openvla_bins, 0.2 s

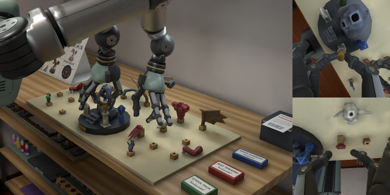R -11 57 1285, -26 95 16, 66 30 -69, 41, tips 0 -30 145, 23 100 132, 0 29 146, -23 101 131. L -136 13 1297, -8 85 52, 98 -3 21, 10, tips 0 14 144, 23 -77 145, 0 -13 146, -23 -78 145. Base. Camera 638, 0 -92 -39

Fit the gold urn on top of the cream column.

128 128 128 128 128 128 83 128 128 128 128 128 128 128 128 128 128 128 128 128 129 129 128 128 128 0 128 128 128 128 128 128 128 128 128 128 128 128 128 128 128
